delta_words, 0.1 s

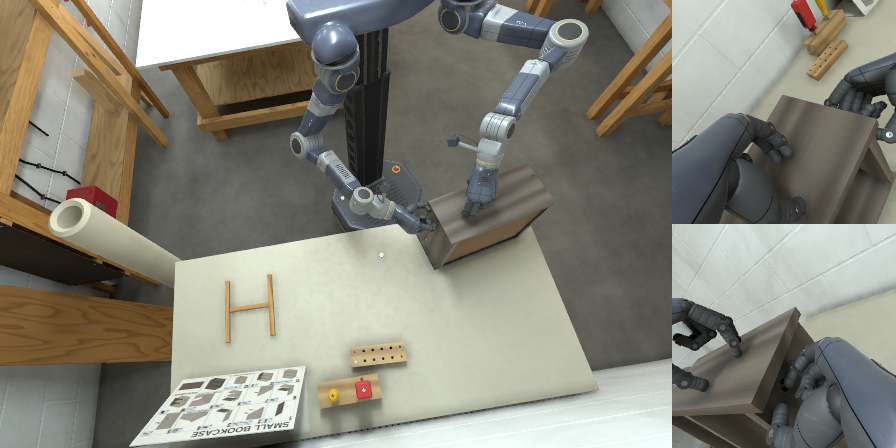R 231 1017 465, 91 26 33, 34 0 -94, 9, tips 17 30 106, 18 64 108, 6 43 74, -10 40 66, -22 39 59. L 317 958 471, 0 100 0, 20 0 98, 44, tips 14 -16 124, 23 -76 125, 6 -76 125, -10 -40 66, -22 -39 60. Base. Camera 2031, -7 91 40, 100 8 0

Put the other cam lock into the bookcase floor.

R right 1 down 1 tipaway 0 open 1t500499501i500501500m500500499r500500499l501500499 L right 1 down 11 away 1 tipaway 0 close 1t503496501i500498500m500499501r500500500l500500500 B500500500
